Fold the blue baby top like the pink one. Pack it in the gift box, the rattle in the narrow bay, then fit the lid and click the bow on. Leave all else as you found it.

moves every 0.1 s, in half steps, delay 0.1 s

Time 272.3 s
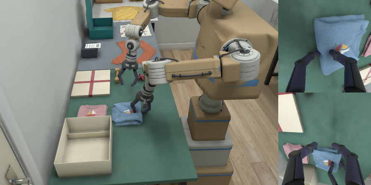C538 R479707535484598485599517501040t500472646i500528647e516614587 L496724492472596509404472499022t500520647i500482647e518627440

L502500498t500496499i500505500
Lt500499499i500506500
L502500498t500499499i500506500
L502500498i500507499
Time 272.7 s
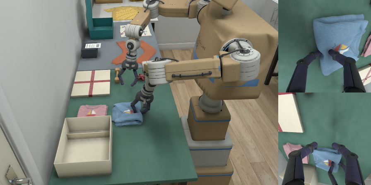C538 R479707535484597485599517501040t500472646i500528647e516614587 L496724492472596509404472499016t500519647i500486647e518627440

L500500498i500507499
Li500507499
Li500507499
L500502498i500507499
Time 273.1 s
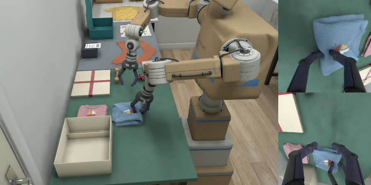C538 R479707535484597485599517501040t500472646i500528647e516614587 L495724492472596509404472499013t500520647i500490648e518628440

Li500508499
Lt500496499i500506498
Lt500492498i500511495
Lt500490497i500513494
Lt500490497i500512494
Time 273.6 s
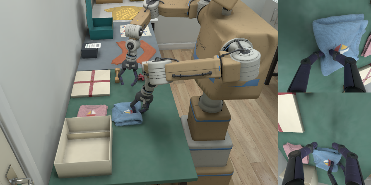C538 R479707535484598485599517501040t500472646i500528647e516614587 L495724493472596510404472499008t500519647i500494647e519628440

hold
Lt500490497i500512494
Lt500485494i500519490
L502498498t500482493i500523487
hold
L504496496
L504494496
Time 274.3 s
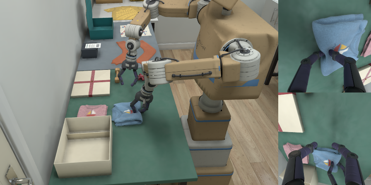C538 R479707535484598485599517501040t500472646i500528647e516614587 L495724493472596509404472499006t500518646i500495647e518627440

L502492498
L502486498
L502480498
L502474498
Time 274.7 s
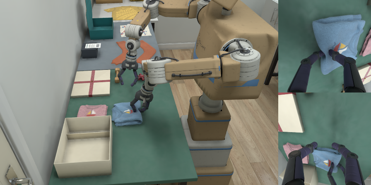C538 R479707535484598485599517501040t500472646i500528647e516614587 L495722492472596510404472499005t500517646i500495647e518626440

L504470498
L502478500
hold
L502496498
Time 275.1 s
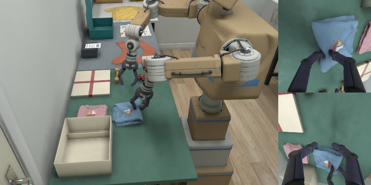C538 R479707535484597485599517501040t500472646i500528647e516614587 L495718492472596510404472499005t500517646i500495647e517623439

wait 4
L502494500500500502500
L498480500498500508500t500479490i500528482e498482506
L494466498498500512500t500478489i500530480
L492458498499498516500t500477489
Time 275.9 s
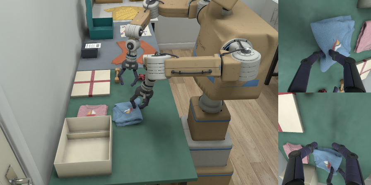C538 R479707535484598485599517501040t500472646i500528647e516614587 L494715492469595509405469499005t500517646i500496646e517622440

L490456498497498516500
L492460498497500514500
L492462498497498514500
L494464496497498514500
